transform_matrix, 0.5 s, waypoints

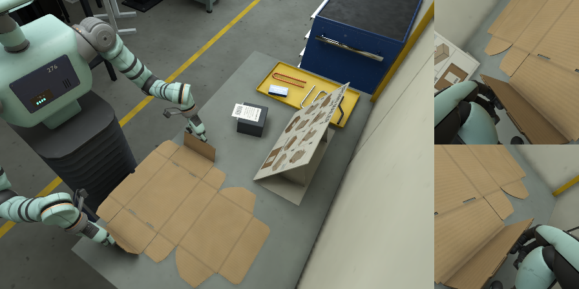R 479 -197 882, -16 -3 -99, 97 19 -16, 29, tips 13 11 91, 13 68 91, 5 36 63. L 439 293 883, -15 0 -99, -99 2 15, 29, tips 13 -10 91, 13 -68 92, 5 -37 62. Base. Camera 926 -173 1773, -36 45 -81, 77 64 1
right matrix: -0.187 0.970 -0.155 0.479 0.982 0.185 -0.029 -0.197 0.001 -0.158 -0.987 0.882; gripper: 0.029; thumb: 0.013 0.011 0.091; index: 0.013 0.068 0.091; middle: 0.005 0.036 0.063
left matrix: -0.022 -0.988 -0.153 0.439 -1.000 0.021 0.004 0.293 -0.001 0.154 -0.988 0.883; gripper: 0.029; thumb: 0.013 -0.010 0.091; index: 0.013 -0.068 0.092; middle: 0.005 -0.037 0.062
base: 0.000 0.000 0.000

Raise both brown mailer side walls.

right matrix: -0.190 0.969 -0.158 0.484 0.982 0.188 -0.030 -0.245 0.001 -0.161 -0.987 0.870; thumb: 0.013 0.010 0.090; index: 0.013 0.069 0.091
left matrix: -0.025 -0.988 -0.156 0.435 -1.000 0.024 0.006 0.341 -0.002 0.156 -0.988 0.871; thumb: 0.013 -0.009 0.091; index: 0.013 -0.069 0.092; middle: 0.005 -0.037 0.063
